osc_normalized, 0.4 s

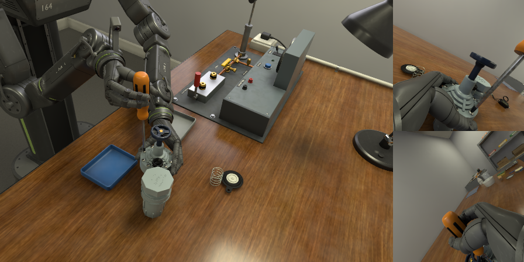R 576 -218 245, 99 14 -9, 14 -99 1, 17, tips 13 25 104, 19 54 105, 6 55 105, -8 36 47, -18 35 42. L 601 -223 70, 8 -95 -31, -100 -8 0, 71, tips 15 1 105, 17 -87 105, 3 -78 107, -11 -78 103, -23 -77 90. Camera 840 -581 566, -29 69 -67, 87 49 12

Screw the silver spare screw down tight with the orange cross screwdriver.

[-0.006, 0.016, -0.001, -0.010, -0.004, 0.431, 0.58, 0.001, -0.004, -0.006, 0.000, 0.000, 0.000, 0.000, 0.000, 0.000, 0.000, 0.007, 0.008, 0.000, 0.000, 0.000, 0.000, 0.000, 0.000, 0.000, 0.000, 0.000, -0.40, 0.000, 0.000, 0.000, 0.000, 0.000, 0.000, 0.000, 0.000, 0.000, 0.000, 0.000, 0.000, 0.000, 0.000, 0.000]
